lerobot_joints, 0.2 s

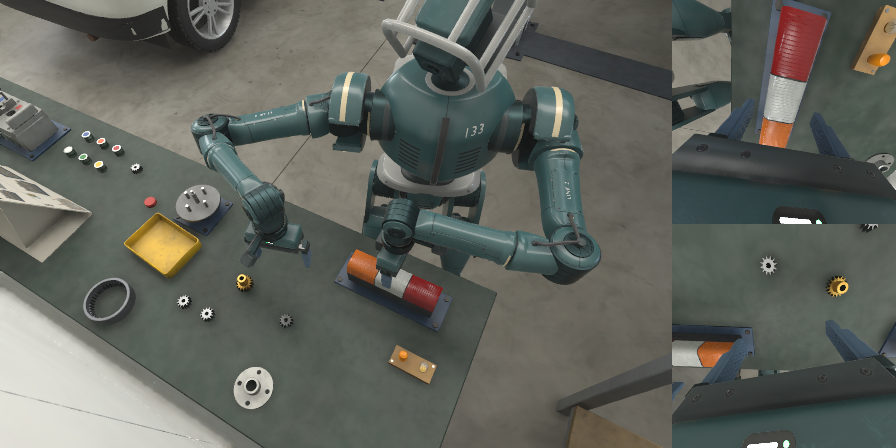R joints 84 73 -71 120 -86 102 -131, 376 -318 172, 0 0 -100, -4 -100 0, 110. L joints 89 5 -86 102 -90 95 -11, 341 -62 132, 0 1 -100, 95 -31 -1, 78. Torso joints 407. Base. Camera 767 -64 975, -52 -16 -84, -19 98 -6
{"right_j1.pos": 83.6, "right_j2.pos": 72.6, "right_j3.pos": -71.3, "right_j4.pos": 119.6, "right_j5.pos": -85.5, "right_j6.pos": 101.7, "right_j7.pos": -130.6, "right_grip.pos": 100, "left_j1.pos": 88.9, "left_j2.pos": 4.9, "left_j3.pos": -85.8, "left_j4.pos": 102.4, "left_j5.pos": -90.0, "left_j6.pos": 94.8, "left_j7.pos": -10.6, "left_grip.pos": 71, "t1.pos": 407.4, "forward.pos": 0.0, "left.pos": 0.0, "turn_left.pos": 0.0}

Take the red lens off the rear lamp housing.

{"right_j1.pos": 83.6, "right_j2.pos": 72.6, "right_j3.pos": -71.3, "right_j4.pos": 119.6, "right_j5.pos": -85.5, "right_j6.pos": 101.7, "right_j7.pos": -130.6, "right_grip.pos": 100, "left_j1.pos": 87.1, "left_j2.pos": 5.2, "left_j3.pos": -87.3, "left_j4.pos": 102.5, "left_j5.pos": -91.7, "left_j6.pos": 93.2, "left_j7.pos": -10.9, "left_grip.pos": 71, "t1.pos": 407.4, "forward.pos": -0.1, "left.pos": 0.0, "turn_left.pos": 0.0}
